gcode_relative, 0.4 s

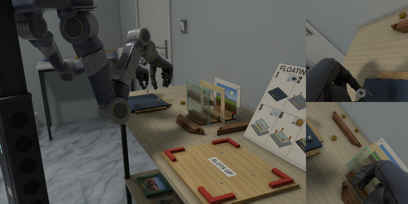R 422 -220 174, 0 0 -100, 100 0 0, 40, tips 15 20 124, 24 74 125, 6 74 125, -10 41 66, -22 39 60. L 629 133 78, 15 3 -99, -95 -25 -15, 5, tips 15 -32 124, 16 -60 125, 6 -44 64, -10 -43 58, -22 -41 52. Base. Camera -408 -1115 463, 63 72 -28, 74 -67 -5

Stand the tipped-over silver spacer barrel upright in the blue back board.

T1 G91 G1 X0.0 Y0.4 Z0.1 A0.0 B0.0 C0.0 S39.4
T2 G91 G1 X8.0 Y2.3 Z8.5 A-15.6 B-2.5 C5.7 S0.0
